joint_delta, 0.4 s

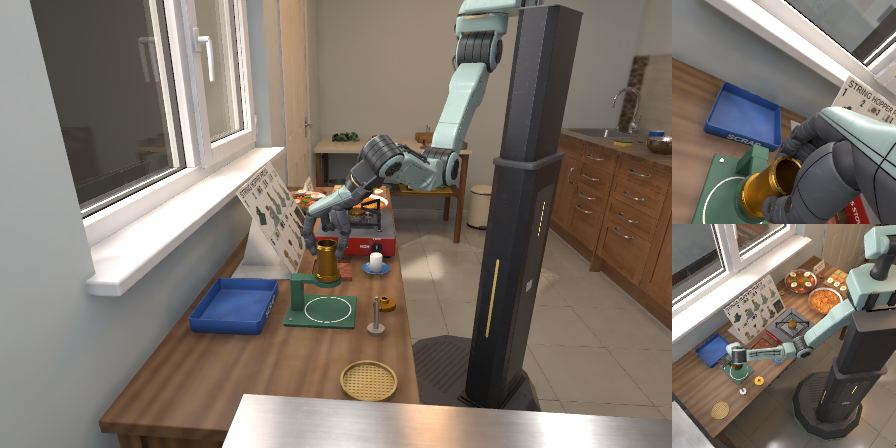R joints -101 36 75 -38 -102 72, 82 650 175, 1 0 -100, 95 31 1, 41, tips 21 26 149, 30 86 150, 8 86 150, -14 52 67. Torso joints 710. Base. Camera -546 1249 561, 66 -66 -35, -71 -71 -1

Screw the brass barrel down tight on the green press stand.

R498569377492425682487t500503499i500499499m500499500r500499500
